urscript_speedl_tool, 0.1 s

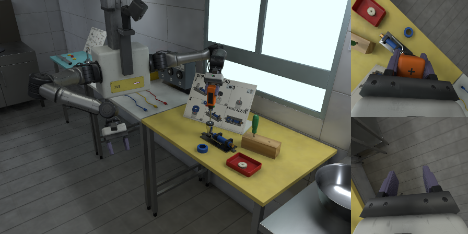R -246 685 1030, 25 84 -48, -89 0 -46, 58. L 186 601 1442, -20 82 -54, -94 0 35, 42. Base. Camera 884, 0 46 89, 100 1 0

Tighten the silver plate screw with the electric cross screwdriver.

speedl(in_tool([0.000, 0.000, 0.000, 0.00, 0.00, 0.00]), a=5) # right
rq_move(98) # right
speedl(in_tool([0.012, 0.000, -0.016, 0.07, 0.00, -0.10]), a=5) # left
rq_move(186) # left
set_base([0.000, 0.000, 0.00])
